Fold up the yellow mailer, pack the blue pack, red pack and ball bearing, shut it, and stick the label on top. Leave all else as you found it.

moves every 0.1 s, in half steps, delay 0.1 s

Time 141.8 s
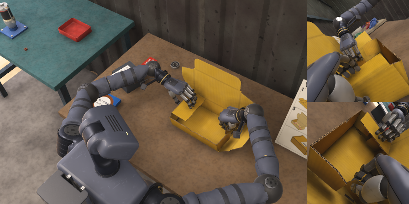C549 R544825487508599513418499558000t517541623i521554625m503548624r489546619l473547609e561777391 L500819516540585467434552554058t515489624i521417625m504415625r487417622l472415609e395793519

R504512503t494535479m501491495 L502520500
Lm500507501
Lm500508501
Rt498532483i498476487m502490494
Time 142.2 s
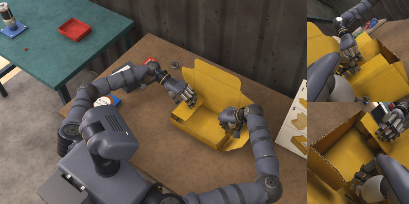C549 R544825487508599513418499558000t517541623i521554625m502548624r489546619l473547609e561777391 L500819516540585467434552554058t515489624i521417625m504415626r487417622l472415609e395793519

R504506503t496515494i499489496m502495498 L504516501
R504496503t500499500i500501500m499500500 L504510501501500504500m500509500
R501490504t499499500i500502500m497501500r500502500l500502500 L504506499500500502500
R501484508t499497500i500503500m498503500r500504500l500504500 L502504500498500500500m500508499
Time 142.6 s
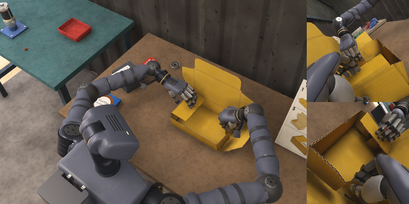C549 R544825487508599513418500558000t518539624i521555626m503549625r489546619l473547609e561776391 L501819516540585466435552554057t515489624i521418626m504417626r487417622l472415609e395793519

R499486508t499497499i500504499m499504499r500505500l499505500
R502490502t499491500i500510500m499513500r499516503l499514501 L502504500i500499500
R502474500t499485500i500513500m500518501r499520503l499518501e502480502 L500504502m500506498
R500450500t499488501m501513501r499516502 L500504502
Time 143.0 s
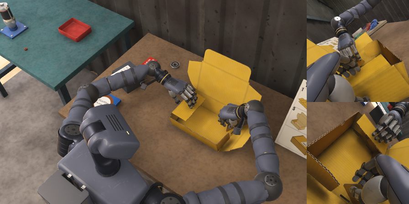C549 R544821488508599512418500558012t516532623i521562625m502558624r488556621l472557609e561775392 L501818516541584465435553554057t515490624i521418626m504418626r487417622l472415609e395793519

R498436498500506500500m501508500r500508500
R499434496502516502500m502503500r500504500l500506500
R498452487503534505500t499500500 L502504500t500498500m500505499
R495476483503552507500r500502500e513478449
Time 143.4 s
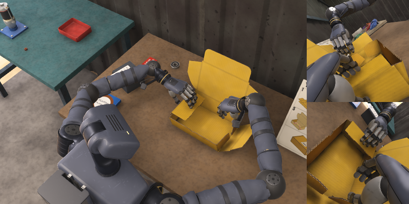C549 R544808487509599513424498565032t516523624i521570625m503569625r488569622l472570610e562769391 L501818516541585466435553554057t515490624i521417626m504418625r487417622l472415609e395793519

R493490481503562509500e512476445
R493496481505564509500e509478451 Lm500504499
R493498481505564509500e506480456 Lt500497500
R493498481505564509500e502478468
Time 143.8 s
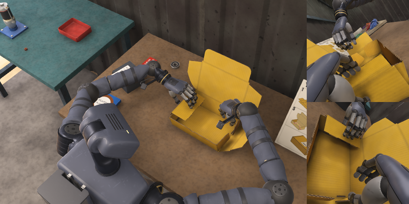C549 R543805482509599511462493592032t515523624i521570625m504570625r488570622l472572610e564764379 L501818516541585466435553554057t515490624i521417626m504418625r487417622l472415609e396792519

R493496481505564509500 Lm499503500
R493496483503564509500 Lt500497500
R493498483503564509500
R493498481505564509500
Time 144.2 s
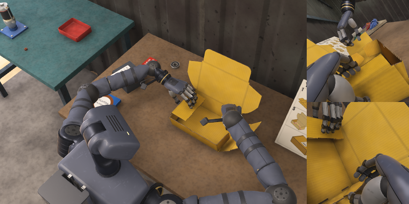C549 R541805478508599510510489599032t515523624i521570625m504570625r488570622l472572610e564760374 L501819516540585466435553554057t515490624i521417626m504418625r487417622l472415609e395793519

R495496481505564509500
R495498483503564509500 Lm500503500
R494498489501546506500
R497500495 Lt500497500
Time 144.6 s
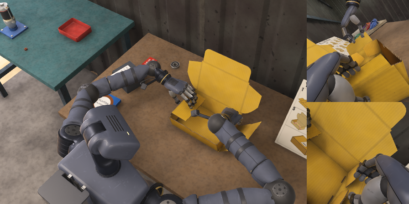C549 R540804474507599510554488583032t515523624i521570625m504570625r488570622l472572610e564760377 L501819516540585466435553554057t515489624i521417626m504418625r487417622l472415609e395793519

hold
R502502500500500500500
hold
hold
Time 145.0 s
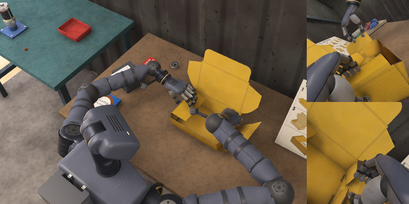C549 R540804474507599510558488581032t515523624i521570625m504570625r488570622l472572610e564760379 L501819516540585466435553554056t515489624i521417626m504417625r487417622l472415609e395793519

Rt500497501i501505500m500502500 Lm501503500
Rt500481502i501523499m500514501r500507500l500502500
Rt499461497i500544492m499535497r499525499l498515498 Lt499498500m501503499
Rt500450485i500551483m500550487r499545492l497531493
Rt499460483i499535485m500545484r500545488l495540484 Lm500503499
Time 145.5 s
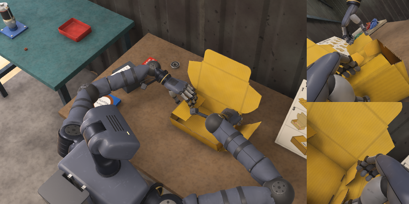C549 R540804474507599510558488581085t514497625i521601622m504592625r487585622l471580609e564760379 L501819516540585466435553554056t515489624i521417626m504417625r487417622l472415609e395793519

Rt499476485i500519488r501536484l499534481 Lt499499500
Rt501491492m500512492l501520485
Rt501496495r500509493l502510490
Rm500502498l501506493
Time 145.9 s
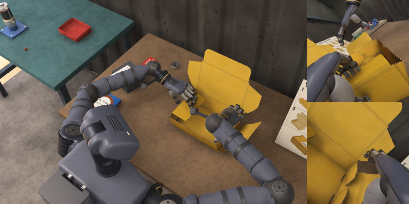C549 R540804474507599510558488581096t514465608i521629608m504629609r488629606l469620590e564760379 L501819516540585466435553554056t515489624i521417626m504417625r487417622l472415609e395793519

R498520502502508500500l500504495 Lm500502500
R495546505508518499500r500501500l499503496e499520520
R497558508509520497500e498526526
R497552508507514497500e499526520
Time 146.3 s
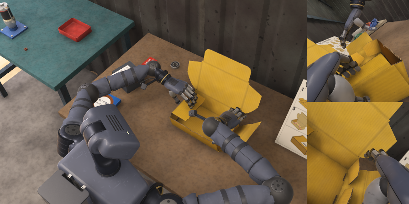C549 R539810475508599513564485575096t515464606i521629607m504630608r487631604l470624584e564762381 L501819516540585466435553554057t515489624i521417626m504417625r487417622l472415609e395793519

R499542504504508499500e498526514 Lm499502500
R500534500e499518506
R500520500 Lt500499500
R500508500
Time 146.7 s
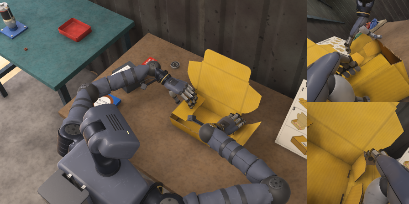C549 R539819475510598515568482571096t515463605i521629607m504630608r487631605l469625584e563767384 L501819516540585466435553554057t515489624i521417626m504417625r487417622l472415609e395793519

hold
Rt501501501
Rt501502503i500499502m500499502r500497502l500499501 Lm500502501
R500506500500500500500t500509508i500490508m500490508r500489509l502492509
R500510502t500502503i500488510m500488510r500487510l503491510 Lm501502500
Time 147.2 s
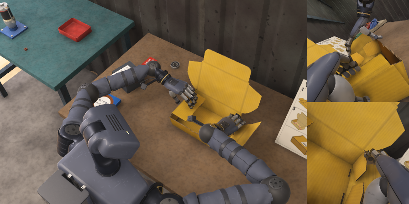C549 R539819475509598515568483571096t515464606i521629608m504630609r487630606l469624584e563767384 L501819516540585466435553554057t515489624i521417626m503417626r487417622l472415609e395793519

R500510502498500502500t500500499i500486510m500487509r500488509
R498508502i500488508m500488508r500488508l501491508 Lt501500500
R497508504498498502500i500494504m501487509r500495503l500490508 Lm500501500
R497508504495498503500i500495503m501492505r500495503l500495504
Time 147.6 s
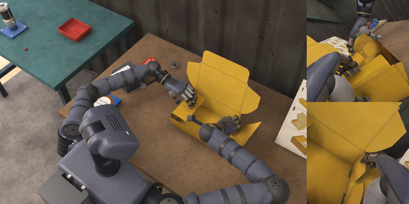C549 R538819476510598515568482571096t515464606i521613620m503618619r487614618l472613596e563767384 L501819516541585466435553554057t515489624i521417626m504418625r487417622l472415609e396793519

R497510504495498505500i500497502m501495503r500497502l500496503
R499510504493498507500t500502502i500498501m501499500
R500508502t500506505i500496502m500498501 Lm501500500
R500508502t500509507i500494502m500497501
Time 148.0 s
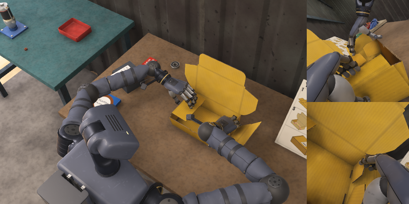C549 R537818476509599514567484572096t515465607i521609622m504612621r488610620l472607600e563767385 L501819516541585466435553554057t515490624i521417626m504418625r487417622l472415609e395793519

R500508502495498505500t500509506i500494502m500497501 Lt500499500
R502510502t500504503i500497501r500495501l500496502 Lm499500500
Rt500501501i500501500 Lm499500500
R504510501t500502502i500499501m501498503r500494501l500496503
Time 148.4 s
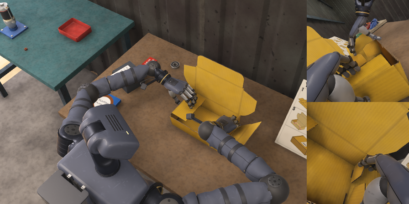C549 R537818476507599513567486573096t515471612i521604624m503609622r488607621l472605602e563767385 L501819516541585466435553554057t515490624i521417626m504417625r487417622l472415609e395793519

hold
hold
Rm500501501
Rt500504503i500498501m500500501r500497500l500498501
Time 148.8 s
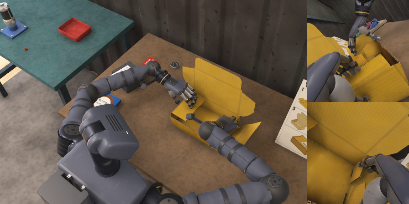C549 R537818476507599513567486573096t515472613i521603625m504605624r488603621l472602604e563767385 L501819516541585466435553554057t515490624i521417626m504417625r487417622l472415609e395793519

hold
hold
hold
Lm500500499
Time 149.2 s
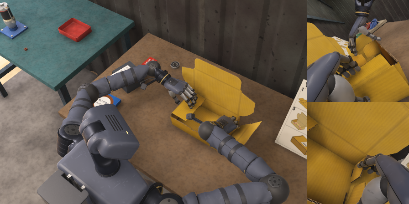C549 R537818476507599513567486573096t514473615i521601626m504605624r488601621l472600604e563767385 L501819516541585466435553554057t515490624i521417626m504417625r487417622l472415609e395793519

Lt501498500
Rt501508505i500490500m500489501r500495500l500496502
Rt501514507i500489500r500489500l501491504
hold
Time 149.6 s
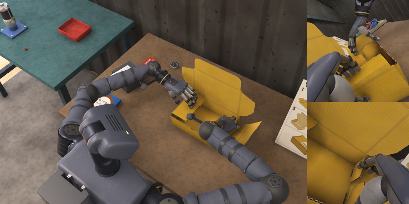C549 R537819476507599512567486573096t514475616i521595626m504601625r488598621l472598605e563767385 L501819516540585466435553554057t515489624i521417626m504416625r487417622l472415609e395793519

Lm500501501
Rt501505502i500501500
Ri500502500
Rt500502501i500505500m500507500r500505501l499503498 Lt500499500m501501500
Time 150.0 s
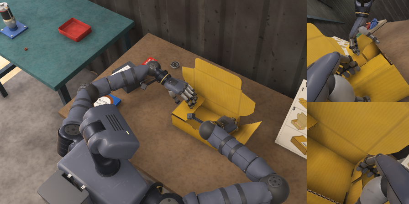C549 R537819476506599512567487573090t515487622i521590626m504593625r488590621l473591608e563767385 L501819516540585466435553554057t515489624i521417626m504417625r487417622l472415609e395793519

R500504500t500501501i500516497m500515499r500520499l499516492
Rt500503502i500508499m500505500r500509500l499508496
Ri500496500m500492500r500493500l500496501 Lt499499500m500501500
Rm500490501
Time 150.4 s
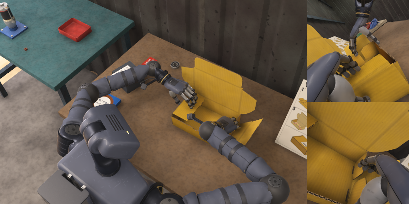C549 R537820476506599512567487573096t515487623i521602624m504602625r488603621l472601604e563767385 L501819516540585466435553554057t516489624i521417626m505417625r487417622l472415609e395793519

Rt500501501i500488501m500491501r500485500l501487505 L500506500
Rt500503501i500502501m500510500r500511500l500507498 L500512502502500502500
Rt500497499i500514498m500517499r500517498l500513494 L499516504505500505500
Rm500516498r500516498 L500514502505500507500t500501500m499502500
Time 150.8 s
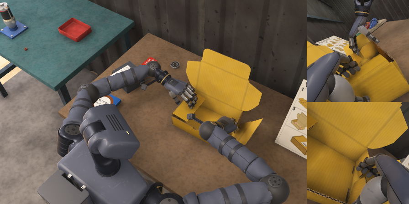C549 R537820476506599512567487573094t515487623i521594626m504597626r488595623l472595607e563767385 L501820517540585466434552554057t515488624i521416626m505416625r487417622l472415609e396793519

Rt500496498i500512497r500510498l500507496 Lt500501500
Rt500498499l500505497 Li500502500
Rt500501500 L502500502500500500500m499504500
Rr500503499
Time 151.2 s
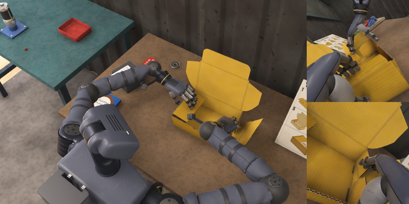C549 R537820476506599512567487573096t515484621i521609623m504609624r488608621l472606601e563767385 L501820517538586468433550555058t515489624i521416626m504416625r487417622l472415609e396792519

hold
L500504500m500503500
Li500502499
hold
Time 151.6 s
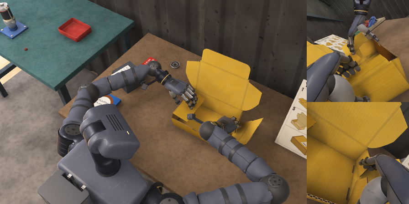C549 R537820476506599512567487573096t515485622i521609623m504609624r487610620l472607600e563767385 L501820517539586467434551555057t515489624i521417626m503417625r487417622l472415609e396793519

L498504500502500502500m501502500
L498510502505500507500i500501500
L498514502507500509500
L500512502505500507500i500500501
